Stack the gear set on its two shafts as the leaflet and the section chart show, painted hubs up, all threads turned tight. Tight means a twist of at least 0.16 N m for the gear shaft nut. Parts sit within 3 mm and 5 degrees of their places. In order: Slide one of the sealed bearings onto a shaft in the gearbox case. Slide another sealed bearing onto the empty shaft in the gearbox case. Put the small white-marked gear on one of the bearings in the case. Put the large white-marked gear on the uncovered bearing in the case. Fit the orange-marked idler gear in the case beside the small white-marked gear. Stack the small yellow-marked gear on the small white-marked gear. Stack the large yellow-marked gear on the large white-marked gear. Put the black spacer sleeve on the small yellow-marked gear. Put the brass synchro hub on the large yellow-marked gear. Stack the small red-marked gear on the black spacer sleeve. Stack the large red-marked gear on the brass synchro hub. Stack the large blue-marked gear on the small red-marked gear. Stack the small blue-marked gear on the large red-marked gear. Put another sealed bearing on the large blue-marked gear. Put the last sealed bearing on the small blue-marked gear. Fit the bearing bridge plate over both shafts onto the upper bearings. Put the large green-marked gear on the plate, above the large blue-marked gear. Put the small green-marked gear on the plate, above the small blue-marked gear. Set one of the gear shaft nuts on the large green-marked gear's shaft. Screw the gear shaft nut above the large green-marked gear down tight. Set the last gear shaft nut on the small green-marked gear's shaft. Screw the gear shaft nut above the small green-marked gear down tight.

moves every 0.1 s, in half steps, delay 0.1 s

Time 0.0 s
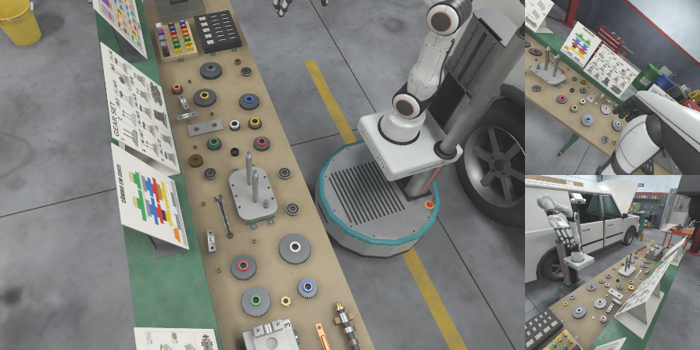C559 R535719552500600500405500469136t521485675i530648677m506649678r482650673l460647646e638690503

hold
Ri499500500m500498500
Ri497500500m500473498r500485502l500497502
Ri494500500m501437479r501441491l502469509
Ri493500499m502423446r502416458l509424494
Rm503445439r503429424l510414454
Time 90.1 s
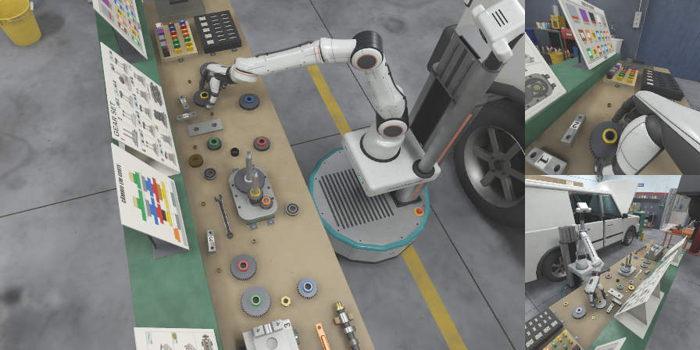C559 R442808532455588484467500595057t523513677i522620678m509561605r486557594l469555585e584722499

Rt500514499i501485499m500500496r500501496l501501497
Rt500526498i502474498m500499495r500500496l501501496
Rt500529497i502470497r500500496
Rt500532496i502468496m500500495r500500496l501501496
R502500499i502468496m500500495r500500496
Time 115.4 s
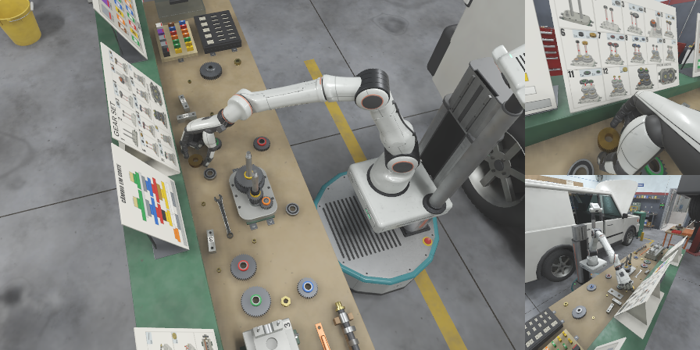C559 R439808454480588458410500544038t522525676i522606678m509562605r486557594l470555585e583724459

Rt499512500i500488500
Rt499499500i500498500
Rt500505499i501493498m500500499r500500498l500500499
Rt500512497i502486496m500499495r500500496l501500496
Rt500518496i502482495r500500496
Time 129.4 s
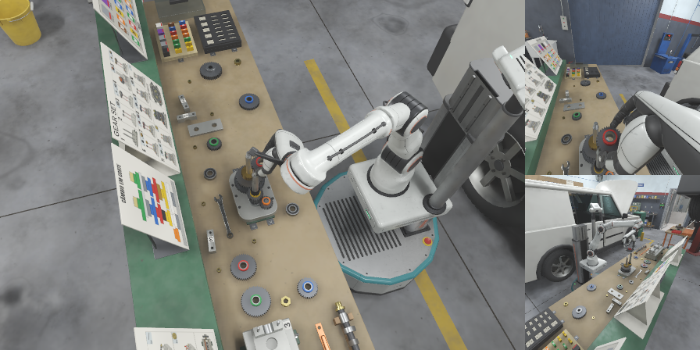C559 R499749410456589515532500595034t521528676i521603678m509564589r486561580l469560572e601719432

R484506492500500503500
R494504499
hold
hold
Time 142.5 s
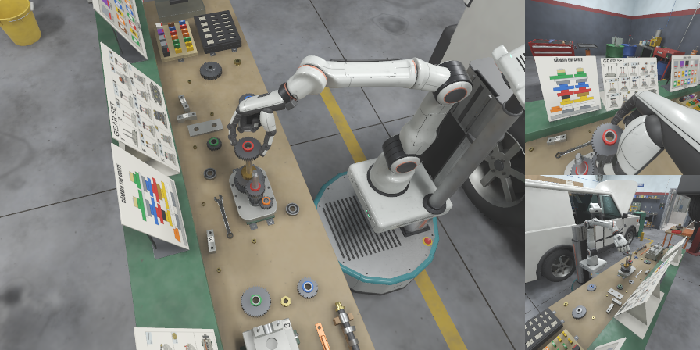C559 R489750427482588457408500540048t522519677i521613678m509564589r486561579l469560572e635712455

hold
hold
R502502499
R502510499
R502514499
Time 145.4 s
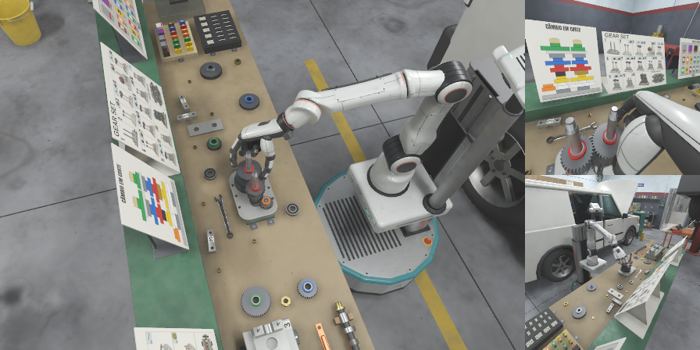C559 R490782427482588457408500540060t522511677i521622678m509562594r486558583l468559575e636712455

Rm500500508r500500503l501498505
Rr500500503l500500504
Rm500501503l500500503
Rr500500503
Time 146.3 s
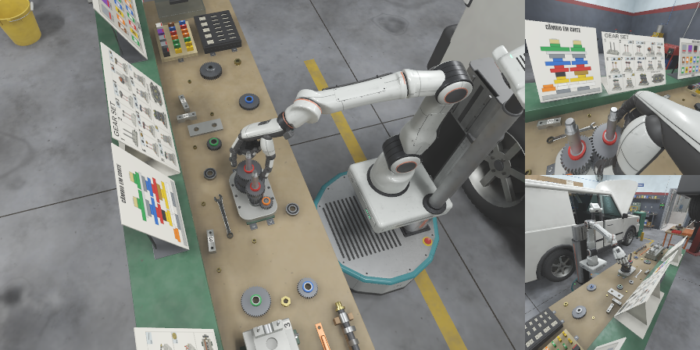C559 R490781427482588457408500540060t521511677i521622678m509562605r486557593l470556584e636712455

R518450555500504500500
R517468580500508500500
R514494599500510500500t500498500i500503500
R510510607500512500500
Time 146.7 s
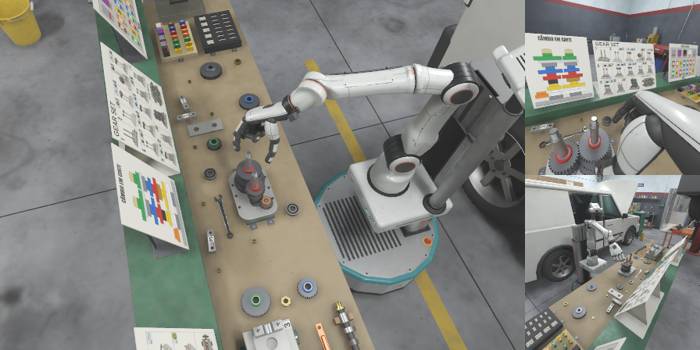C559 R493771438480588457410500543060t521511677i521622678m509562606r486557594l470555585e641713454

R509518608502514499500t500498500
R507522606502514499500
R504524606502516499500
R504526606502518499500
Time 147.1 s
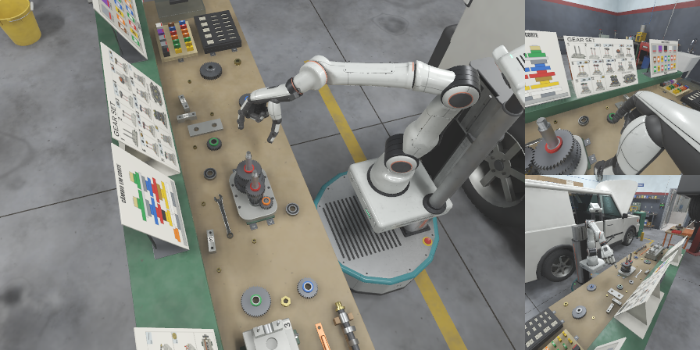C559 R495774462476588459414500551063t521509677i521625678m509562606r486557594l470555585e642713451

R505526603502518499500
R506526605503518500500
R504528606503516500500
R504530606502516499500
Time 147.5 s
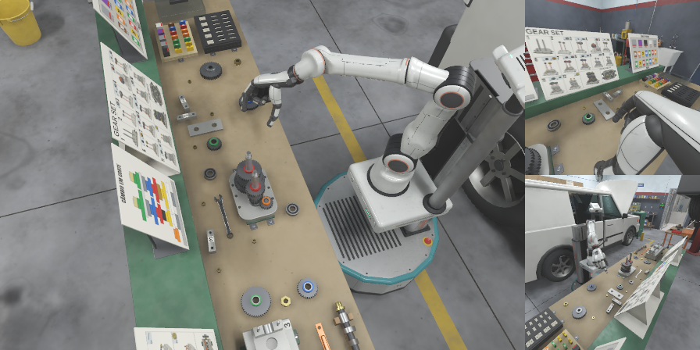C559 R496780485471588462421500561063t521509677i521625678m509562606r486557594l470555585e637712450

R504530602502516499500
R504530599503514500500
R502530593503512500500
R502526577
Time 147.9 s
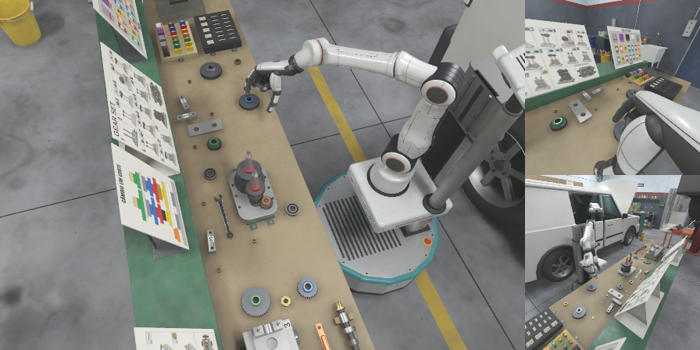C559 R497787508468588465428501569063t521509677i521625678m509562606r486557594l470555585e629712453

R501524560503504500500
R501520537
R502516522
R502510509
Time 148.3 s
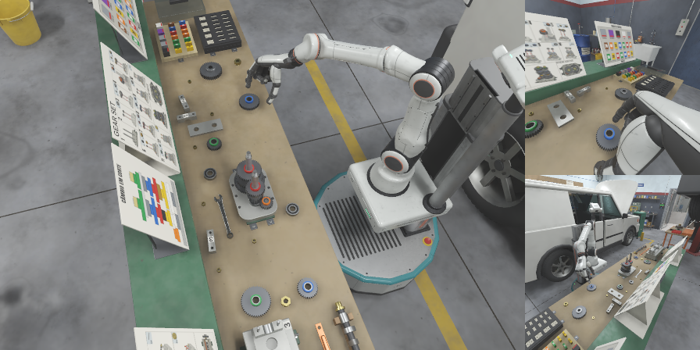C559 R498792522466588467430500571063t521509677i521625678m509562606r486557594l470555585e623712458

hold
hold
hold
R500498500
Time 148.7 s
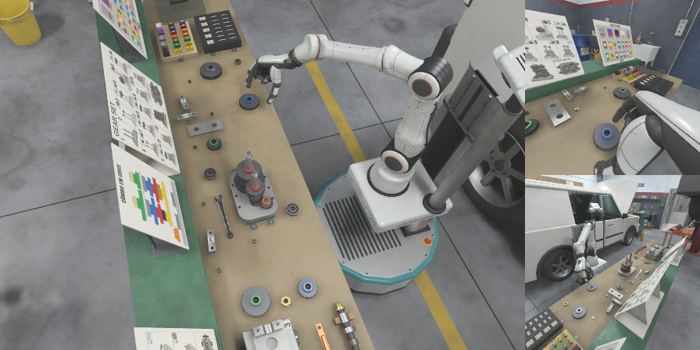C559 R498793523466588467430500572063t521509677i521625678m509562606r486557594l470555585e622712459

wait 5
R500500497
hold
hold
hold
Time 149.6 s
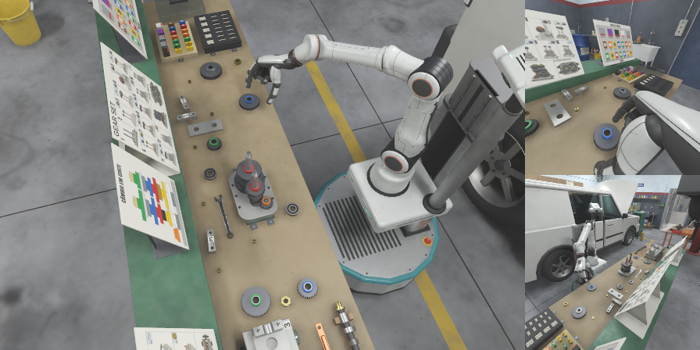C559 R498793523466588467430500572063t521509677i521625678m509562606r486557594l470555585e622712459

R487506503t500502500i500498500
R473518508t501509500i501491500m500500497r500500498l500500498
R464536513t500503500i500497500m499500500r500499500l501500500
R463546514500502500500t500499500i500501500m500500501r500500501
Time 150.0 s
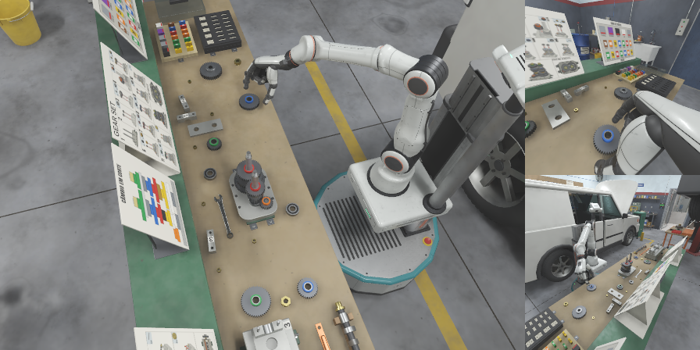C559 R494796524467588467430500572056t522514677i522619678m509562604r486557593l470555584e620712461

R473552511r500500501l500500501
R485546507
R494532502
R500520500
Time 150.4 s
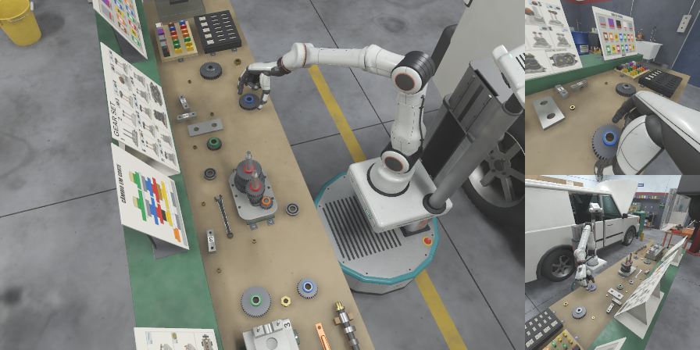C559 R489807527467588467430501572060t521511677i521622678m509562606r486557594l470555585e612714467

R502508499
hold
R502504499
hold
Rt499503500i500497500
Rt499509500i500492500
Rt499512500i500488500
Rt499512500i499488500
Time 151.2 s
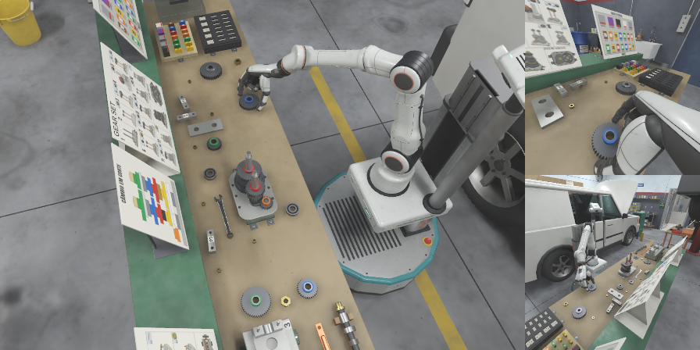C559 R488808527466588467431500572058t522511677i522620678m509562606r486557594l469555585e611714467

Rt499502500i499500500
Rt499507499i500491499m500500498r500500498l501500499
Rt500518498i502481498m500499495r500500496l501501496
Rt501526496i503472496r500500496
Rm500500495r500500496l501501496
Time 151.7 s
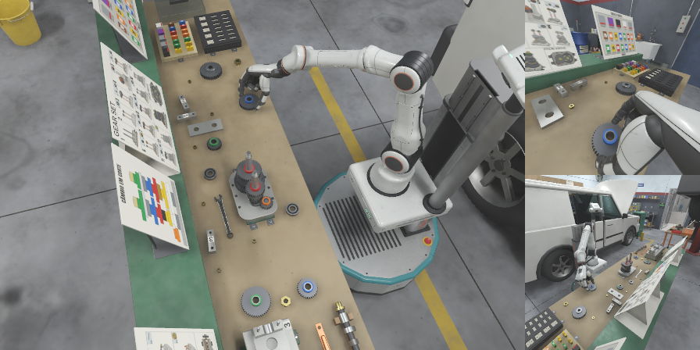C559 R488808527466588467431500572048t523519677i521614678m509562604r486557592l470556583e611714467

R502502499t500529496i502470495m500500495r500500496l501501496
R500498497i502470495r500501496
R502490496m500500496r500501496l500501497
R503478495m500500496r500501496l500501497
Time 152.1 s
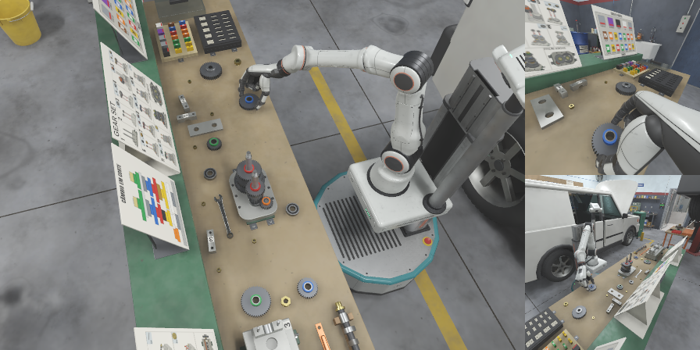C559 R488808527466588467431500572046t522520677i521613678m509562597r486557586l470557578e611714467

R509464488
R514454476t503529495m500500496r499501496l500501497
R523452459500502500500
R528456442500506500500m500501497r499502498l500501498
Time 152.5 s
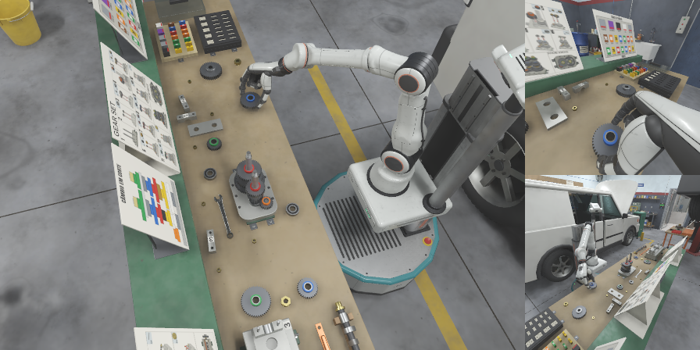C559 R490803524466588467431500572047t521519677i521613678m509562593r486558582l470558575e615713464

R528458429500510500500
R525458419500514500500m500502498r500502499
R521458417499516498500
R519460421499516498500
